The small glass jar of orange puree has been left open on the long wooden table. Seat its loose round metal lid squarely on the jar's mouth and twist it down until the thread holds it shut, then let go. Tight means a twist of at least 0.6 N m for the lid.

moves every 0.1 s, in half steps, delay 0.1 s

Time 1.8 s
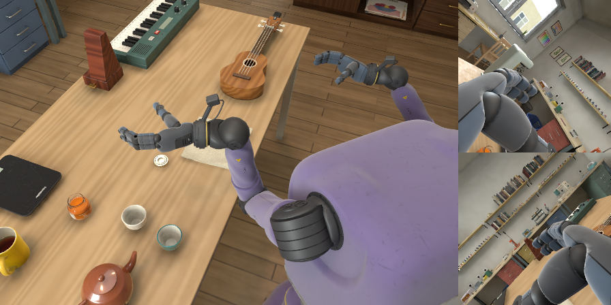C550 R579667468411503455455497589083t517489604i526592607m507592607e675721439 L458645391417497556556497583082t517511604i526408607m507408607e527720388

R498484501497500499500e531450511 L499484503497500499500e591442532
R499496503e518476509 L499496503e556464523
Re504494505 L498498501e520488510
hold
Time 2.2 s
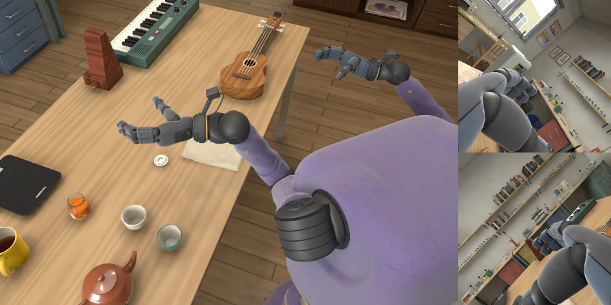C550 R579664468411502455455498589083t517489604i526592607m507592607e682710440 L458643392417499556556498583082t517511604i526408607m507408607e546708395

hold
L501498496
L494508496499500498500e485516488
L485522494497502497500e468532475
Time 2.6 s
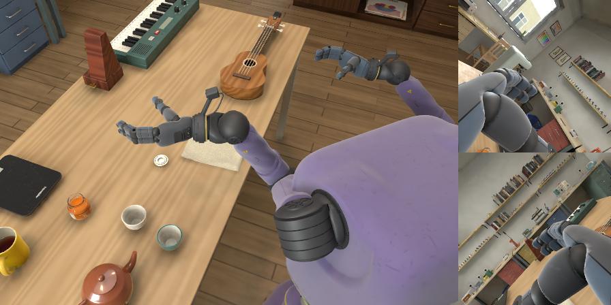C550 R579664468411503455455498589083t517489604i526592607m507592607e682710441 L458643392417498556556497583082t517511604i526408607m507408607e546708395

L474542492494504496500e455548456
L464562487493504492500e447560438
L455578486490506489500e439566415
L449586486489508487500e437566397
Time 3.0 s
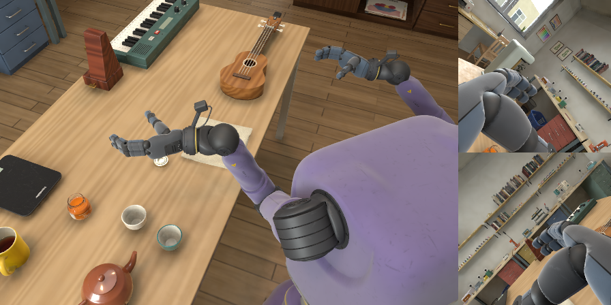C550 R579664468411503455455498589083t517489604i526592607m507592607e682710441 L451655390418505558558499582082t517511604i526408607m507408607e537718386

L448590484489508485500e440556385
L448590484487508486500e444546380
L449590486487508487500e448532378
L449590486487508487500e453520381
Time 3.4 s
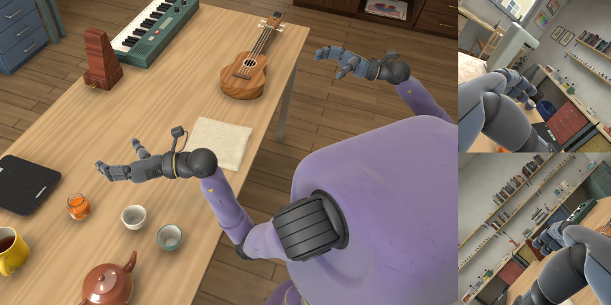C550 R579664468411503455455498589083t517489604i526592607m507592607e682710441 L440675387423519561562500578082t517511604i526408607m507408607e524730361

L453580486489506487500e465508404
L460568488492506488500e483502438
L472548493493504492500e496502470
L485528494494502496500
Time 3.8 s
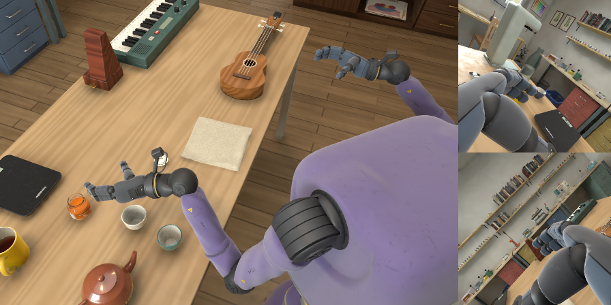C550 R579664468411503455455498589083t517489604i526592607m507592607e682710441 L430693385428531563566500575082t517511604i526408607m507408607e517733339

L494510496
L499500496
hold
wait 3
L504494499
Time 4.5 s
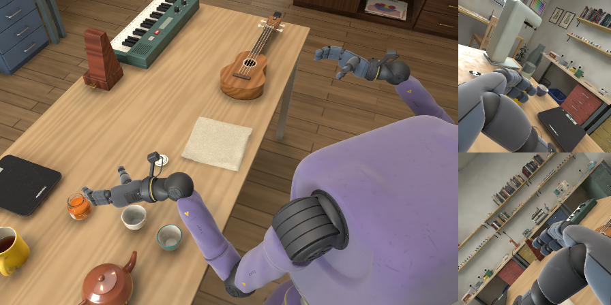C550 R579664468411503455455498589083t517489604i526592607m507592607e682710441 L428695384429533563566501575082t517511604i526408607m507408607e517733337

hold
hold
hold
L497502499499496498500
L494510500499492496500
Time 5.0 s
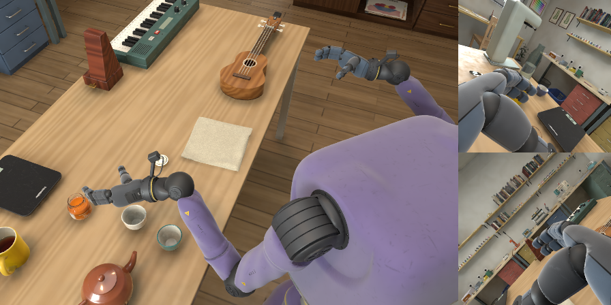C550 R579664468411503455455498589083t517489604i526592607m507592607e682710441 L429695384429533563566501575082t517511604i526408607m507408607e517733338

L489522504497486492500
L483532506496480487500
L480540509493476485500e488490538
L478546510492472484500e479486532
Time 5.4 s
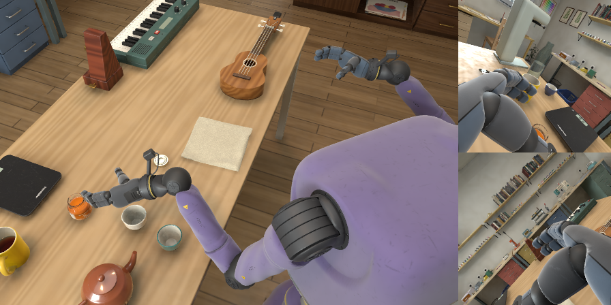C550 R579664468411503455455498589083t517489604i526592607m507592607e682710441 L426700385425539554558498581082t517511604i526408607m507408607e517733344

L475548508492470484500e473482532
L476548510492470484500e476480542
L475548508492470484500e479478549
L475548508494470481500
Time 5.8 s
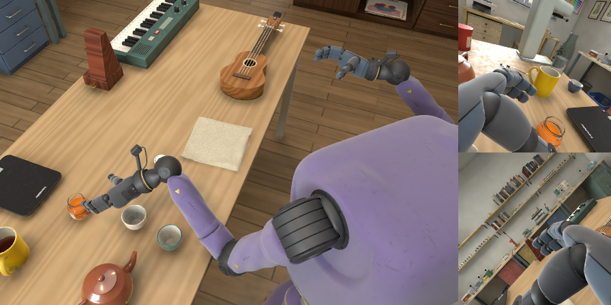C550 R579664468411503455455498589083t517489604i526592607m507592607e682710441 L420712387421551534538498592082t517511604i526408607m507408607e512729351

L475542508494474483500
L479536507494478487500
L487524504495484491500
L494512502498490494500
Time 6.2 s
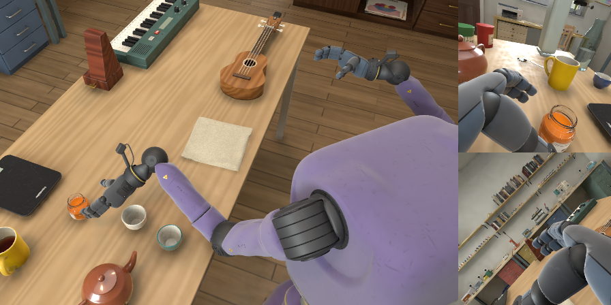C550 R579664468411503455455498589083t517489604i526592607m507592607e682710441 L415723388423562515518499598082t517511604i526408607m507408607e508724361

R501498497 L498504501
hold
L501498497500500500500
hold
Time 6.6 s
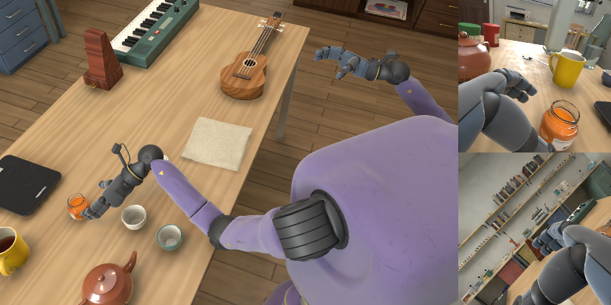C550 R579664468411503455455498589083t517489604i526592607m507592607e682710441 L414725389424564511514500599082t517511604i526408607m507408607e506722364

hold
hold
hold
L499498498
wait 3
L491502499t500496501i500505500m500505500
L479510501
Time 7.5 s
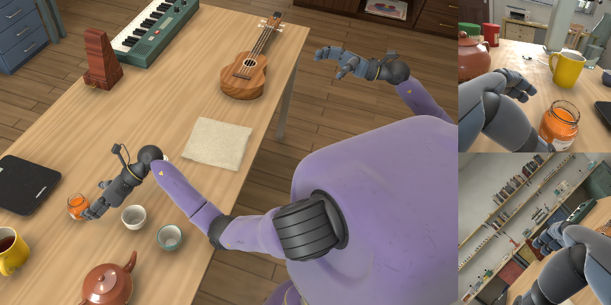C550 R579664468411503455455498589083t517489604i526592607m507592607e682710441 L413725389424564511514500599082t517511604i526408607m507408607e506722364

L470516504i500505500m500505500
L466520505500500500500t500494501i500502500m500501500
L467522503t500499500i500501500m500501500
L471522501
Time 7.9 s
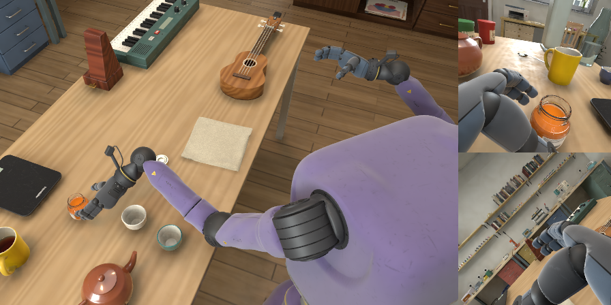C550 R579664468411503455455498589083t517489604i526592607m507592607e682710441 L407729390424564511514500599077t517506605i526413607m507413607e503719365

L477518501500500500500
L485510501
L493504498
hold
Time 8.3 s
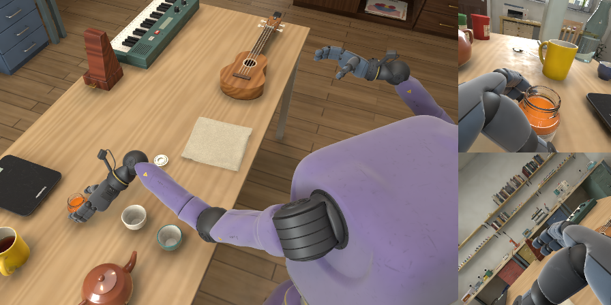C550 R579664468411503455455498589083t517489604i526592607m507592607e682710441 L402733390424564510513500599076t517506605i526414607m507414607e499716366

hold
L502496499
Lt500493500i500506500m500506500
Lt500487500i500512500m500512500
Lt500487500i500512500m500512500
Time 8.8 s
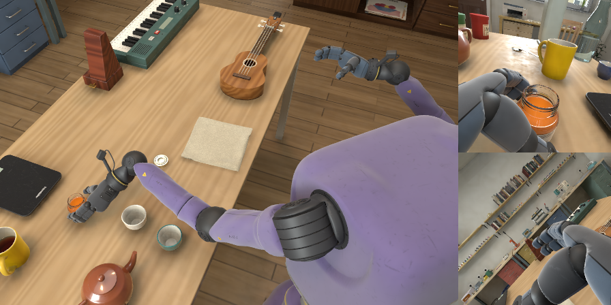C550 R579664468411503455455498589083t517489604i526592607m507592607e682710441 L401734390424564510513500599073t517504605i526415607m507415607e499715366

Lt500488500i500512500m500497500
Lt500498500i500504500m500500499
Lt500487499i500509499m500505499
Lt501474497i500518497m500510499
Lt502464493i500524495m500513499
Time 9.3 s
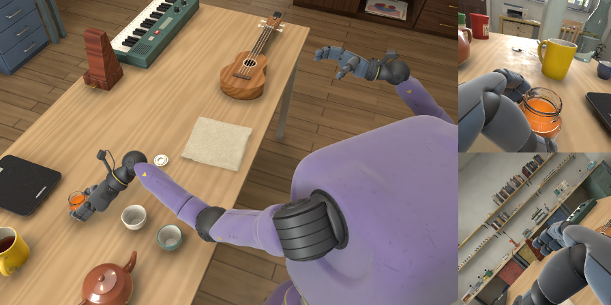C550 R579664468411503455455498589083t517489604i526592607m507592607e682710441 L401734390424564510514500599055t517494606i526423607m507423607e499715366

hold
L504490501t502465491i500525494m500515498
L507482502500502500500
L512468504500504500500
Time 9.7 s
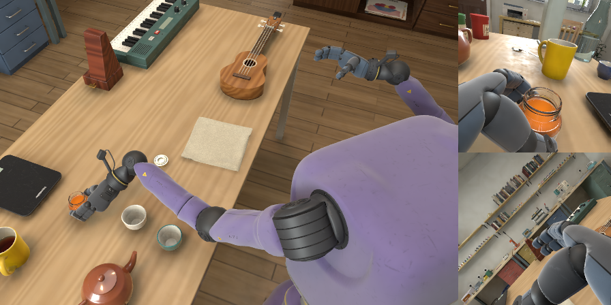C550 R579664468411503455455498589083t517489604i526592607m507592607e682710441 L402734391424564510513500599052t518492606i526424606m507424606e499715366

L517458507500506500500
L527456512501512502500
L537460515500516500500
L546468518500522500500
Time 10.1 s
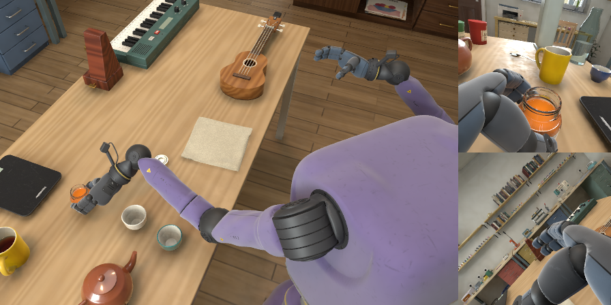C550 R579664468411503455455498589083t517489604i526592607m507592607e682710441 L405726393425564515519500598052t518492606i526424606m507424606e501718366

L554478522500528500500e531532475
L561488524500534500500
L562490521500534500500
L563492523500534500500e523528454
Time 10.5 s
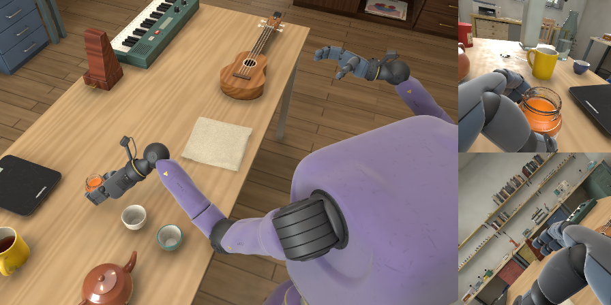C550 R579664468411503455455498589083t517489604i526592607m507592607e682710441 L417722398430564530539500592052t518492606i526424606m507424606e509725361

L563492525500536500500t500466492e512522447
L563492523500536500500e517520456
L563492523500534500500e523518467
L563494525500534500500e523516469
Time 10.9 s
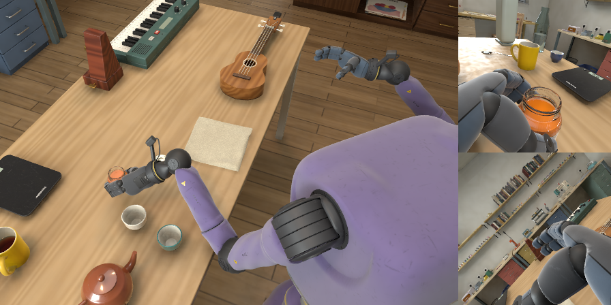C550 R579664468411503455455498589083t517489604i526592607m507592607e682710441 L429721404439564546560500580052t518492606i526425606m507424606e514730350

L563494523500536500500e521512468
L561494519500536500500e518512466
L561496517502534499500e516510465
L562500515502534499500e514508461
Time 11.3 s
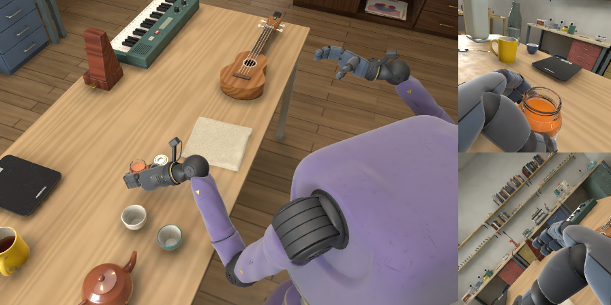C550 R579664468411503455455498589083t517489604i526592607m507592607e682710441 L443720410453564560579500561052t518492606i526425606m507424606e519733343

L563500510500536500500
L564502508500536500500
L563504510500536500500
L563504510500536500500
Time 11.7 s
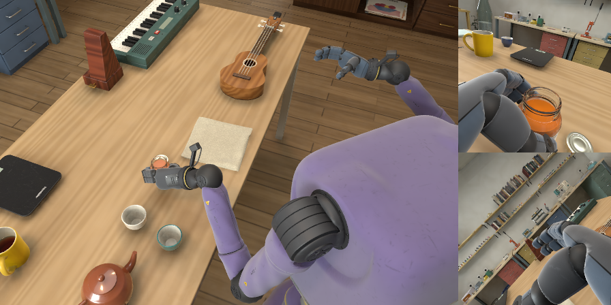C550 R579664468411503455455498589083t517489604i526592607m507592607e682710441 L460721414474564572594500534052t518492606i526425606m507424606e522735333

L563502510500534500500e497498459
L563502510500534500500
L563504510500536500500
L562504509500536500500
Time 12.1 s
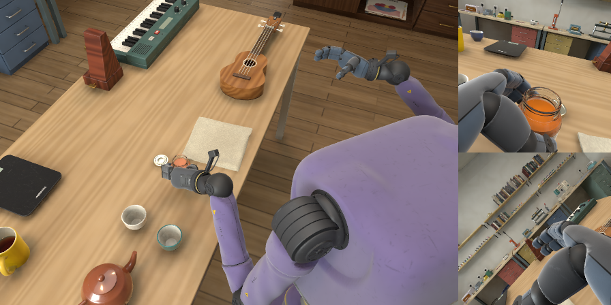C550 R579664468411503455455498589083t517489604i526592607m507592607e682710441 L474722417494564576600500508052t518492606i526425606m507424606e522735324

L558504510500534500500
L552510510500532500500
L545518508502530499500
L533524504502528499500
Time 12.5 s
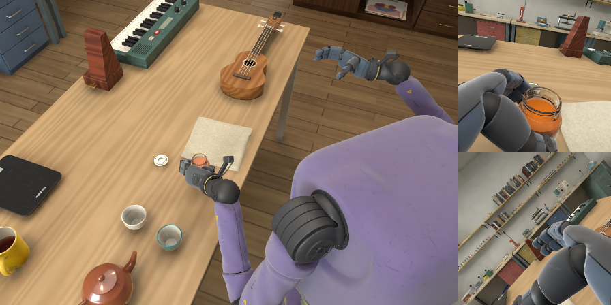C550 R579664468411503455455498589083t517489604i526592607m507592607e682710441 L486724419511565575599500485052t518492606i526425606m507424606e521733317

L526530502500524500500e476484472
L518528502500518500500e480486479
L511526502500514500500
L508520499500508500500
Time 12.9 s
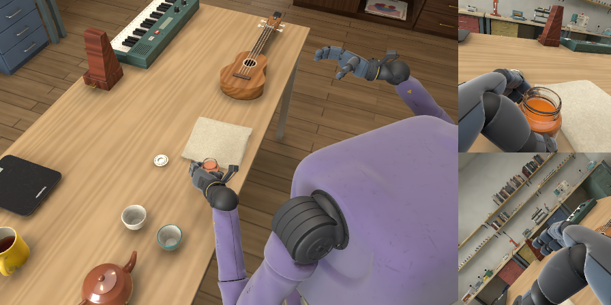C550 R579664468411503455455498589083t517489604i526592607m507592607e682710441 L494731420527564572593500464052t517492606i526425606m507424606e517730311

L504514499500504500500
L502508499
L501508497
hold
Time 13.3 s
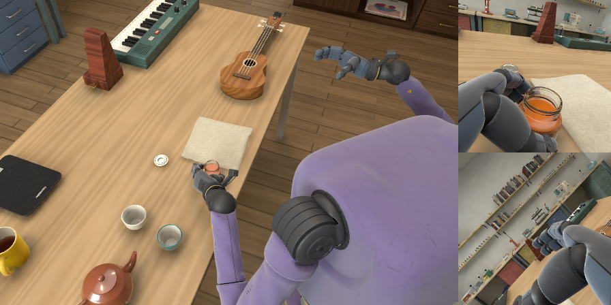C550 R579664468411503455455498589083t517489604i526592607m507592607e682710441 L495734421530564571592501460052t518492606i526425606m507425606e517729309

hold
R492504494 Lt499482498i500513499m500507500
R481514487502498499500 L501506497t499500500i500499500m500499500
R464528481503494497500 Lt500502500i500498500m500498500
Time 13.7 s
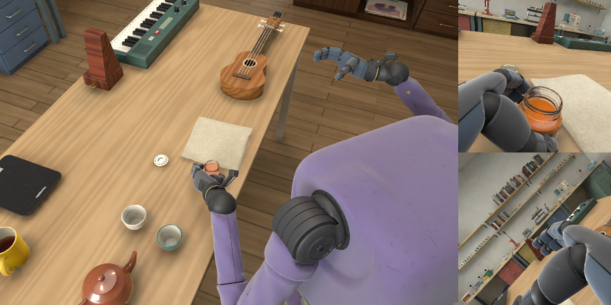C550 R578665468411503455455498589083t517489604i526592607m507592607e682710440 L495734421530564571592501460053t518493606i526424606m507424606e517729309

R449540475504494494500 Lt500504500i500496500m500496500
R438548468506492492500 Lt499513499i500490500m500490500
R431556464506490492500 L501496497i500493500m500489500
R426560464506490492500 L498490494t499506500i500499500m500496500
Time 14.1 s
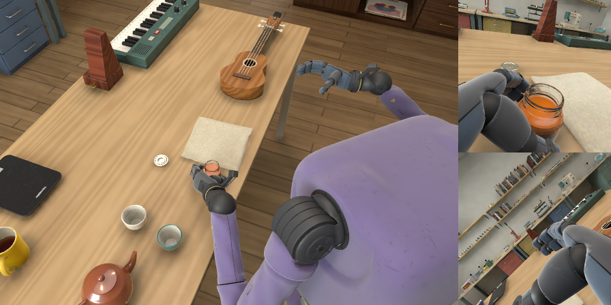C550 R566675462414509450450497586083t517489604i526592607m507592607e675714440 L495735421530564570592500460069t518501605i526416607m507416607e517730309

R426562462506492492500 L496482489t499499500m500503500
R428560463506492492500 L493466479
R428560463506490492500 L489452474
R426560464506490492500 L487440475498500501500
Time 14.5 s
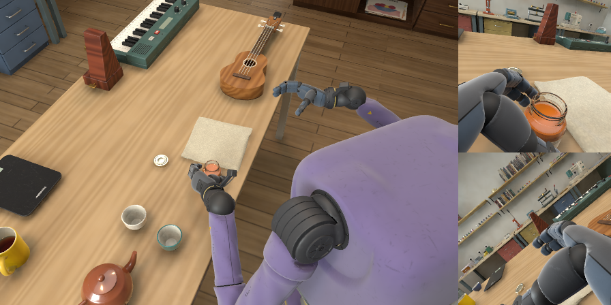C550 R551688455418515445444497583083t517489604i526592607m507592607e664718438 L494731418530564570592500460070t517503605i526417607m507417607e515728307

R426560464506492492500 L485434480496498501500
R426562464506492492500 L478440493491498503500
R428560463506490492500 L470454506484496503500
R428560463505490490500 L463474521477494506500e432478561
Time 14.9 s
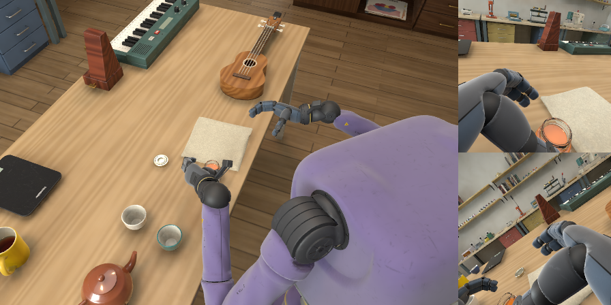C550 R533704446424523439437497578083t517489604i526592607m507592607e651719436 L489717415528569567592500461069t517502605i526418607m507418607e507725308

R426560464506490492500e432496485 L455492530472492510500e431474572
R426560464506492492500 L450502534468490511500
R430560462506492492500 L451504536467490509500
R438552466506492492500 L452504538468492511500
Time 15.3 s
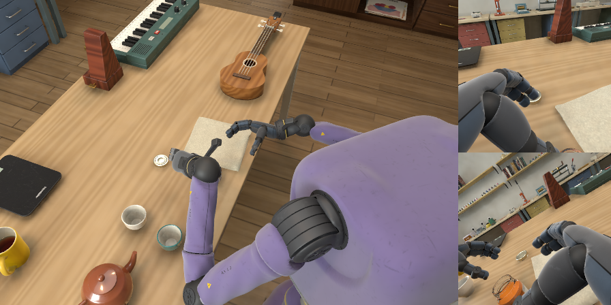C550 R518717439430530435432498573083t517489604i526592607m507592607e636718433 L480717420521582554594498467069t517502605i526418607m507418607e493720323

R445544470504492494500e442470497 L452506538468492511500
R463530479503496497500e457470504 L451506536468492511500
R480518490503498497500e473480501 L451506536468490511500
R492506494e485492499 L452504538468490511500
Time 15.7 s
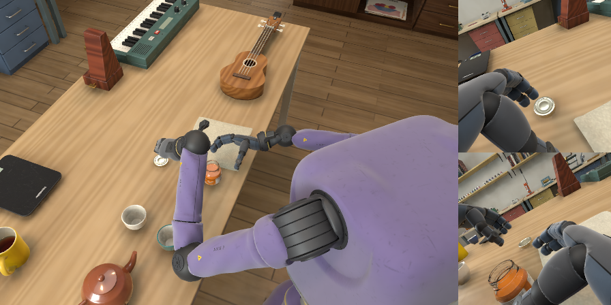C550 R505728432435535432427499569083t517489604i526592607m507592607e625712432 L466719429510595530597497475069t517502605i526418607m507418607e486713340

L452504538468492511500
L457504534470492510500
L463504529475494508500
L475502519483496506500
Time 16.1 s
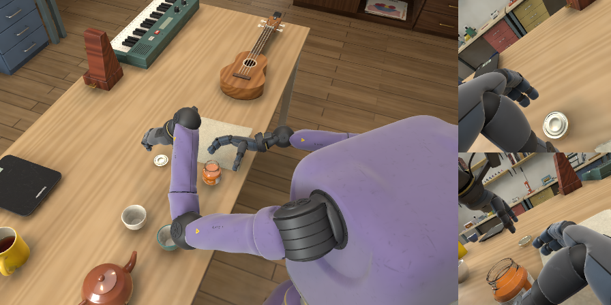C550 R504729432436536432427499568083t517489604i526592607m507592607e623712432 L455721436502600507598499482069t517502605i526418607m507418607e484706356

R503496497 L484498510491496503500
L495496504497498503500
hold
L504496499500500500500
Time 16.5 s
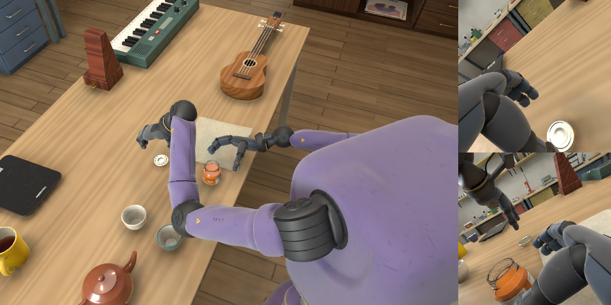C550 R504729432436536432427499569083t517489604i526592607m507592607e623712432 L452722438500600500599500484069t517502605i526418607m507418607e484703362

hold
L502496499
hold
R505494496
hold
R506494498
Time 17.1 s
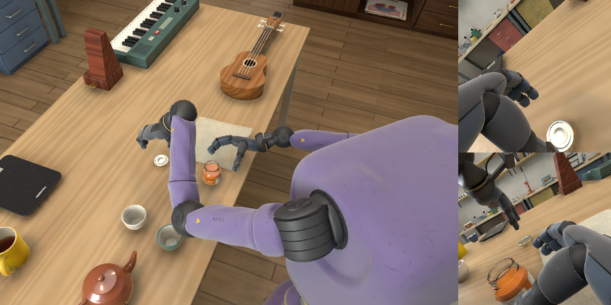C550 R504729432436536432427499569083t517489604i526592607m507592607e623712432 L452722438500600500599500484069t517502605i526418607m507418607e484703363

hold
hold
R499504492t500503501i500497500m500497500 L506510498t500496500i500504500m500504500
R497512484499500498500t500504501i500495500m500495500e490496497 L507526496t500492501m500502500
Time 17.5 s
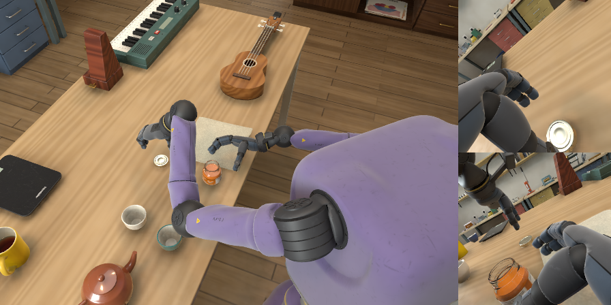C550 R505728432436536432427499569083t517489604i526592607m507592607e623712432 L452722438500600500599500484069t517502605i526418607m507418607e484703363

R490516476t500504501i500495500m500495500e487490498 L508540493t500497500m500503500
R484514472t500505501i500496500e479488494 L510548492i500501500m500501500
R481512468t500513503i500491501m500495501e474488492 L509546495
R480510473t500501500i500499500m500499500e473488490 L505536496
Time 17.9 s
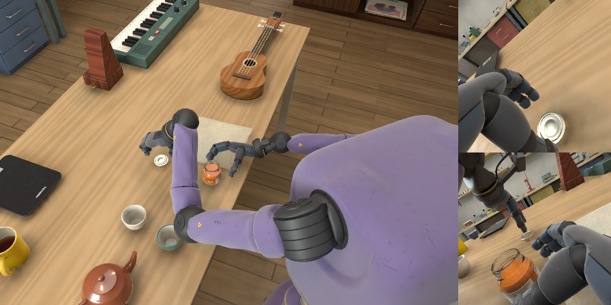C550 R502732427436536432427500568077t517494606i526587607m507587607e620710431 L453731437500600500599500484061t517498606i526421607m507421607e486706360

R484508478t500497499e478490491 L503528497
R490504484e483492493 L502518499
L502510499
R503496495t500499500 L502504499
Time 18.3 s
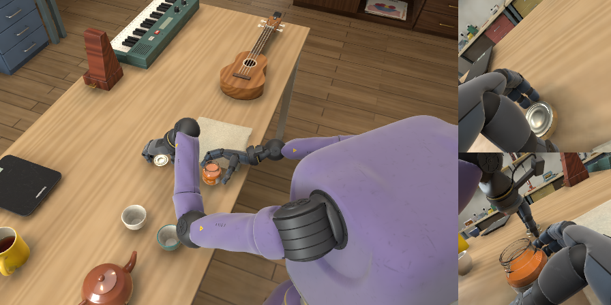C550 R498735423436536432427500569074t517495606i526585607m507585607e616708429 L454738437500600500599500484062t517499605i526421607m507421607e487709359

L504504499
hold
hold
R501496497t500505500i500495500m500495500 L504500499t500486500i500512500m500512500
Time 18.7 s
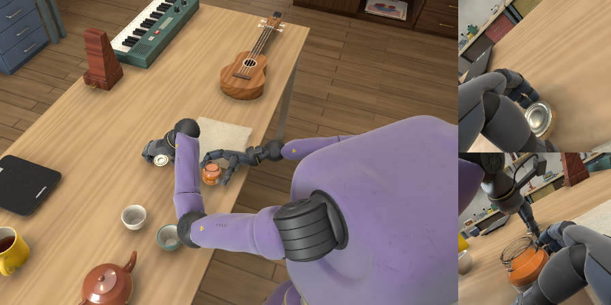C550 R498735422436536432427500569076t517494606i526585607m507585607e616708429 L454738437500600500599500484062t517499605i526421606m507421606e487709359

R499498496 L503496497
Ri500495500m500495500 L503496497t500487500i500512500m500512500
Rt500503500i500495500m500495500 Lt500495500i500502499m500501499
Rt500504500i500495500m500495500 Lt501483498i500510498m500504499
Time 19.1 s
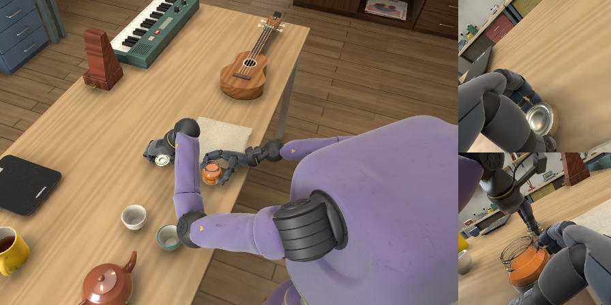C550 R497735422436536432427500568066t517499606i526581607m507581607e615708428 L454738437500600500599500484045t517491605i526430607m507430607e487709359

R504496499t500504500i500495500m500501500 Lt502470494i500518495m500509498
Rt500504500i500495500 Lt502467492i500521494m500511498
Rt500504500i500495500m500503500 Lt502466491i500525493m500514497
Rt500504500 Li500525492m500515497
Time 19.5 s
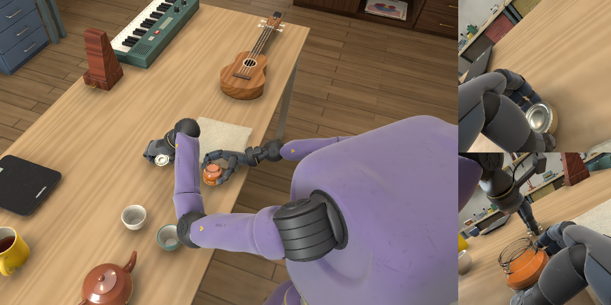C550 R497736422436536432427500568058t517503606i526577607m507577607e615708428 L454738437500600500599500484042t517488606i526430606m507430606e487709359

Rt500499500 L502496499
L502490499501502502500t502466490m500514497
L506480498
Ri500500499m500500499 L513466496500506500500
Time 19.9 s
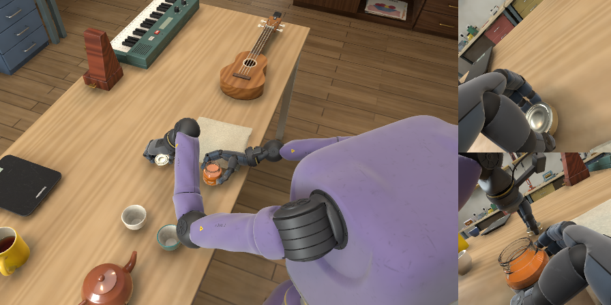C550 R497736422436536432427500568058t517503606i526577607m507577607e615708428 L454737437500600500599500483042t517489606i526431606m507431606e487709359

Rt500513500i500491499m500495500e499494504 L525452492500510500500
Rt501526498i500482498m500490500 L542444486500518500500
R506498498t502535494i500476496m500487499 L559440480500526500500t502467491i500523493m500513497e484490478
L568440475500532500500
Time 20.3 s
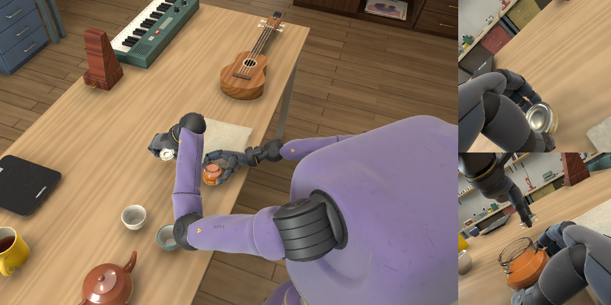C550 R497736422436536432427500568053t517506606i526575607m507575607e615707429 L461727435500600500596500473041t517489606i526431606m507431606e485708356

Rt502534492i500476494m500487498 L573442473500536500500t502468491i500522493
L575454472497536499500t502469492i500522494m500512498
Rm500486498 L575466472497536499500
L578482474500538500500i500521494
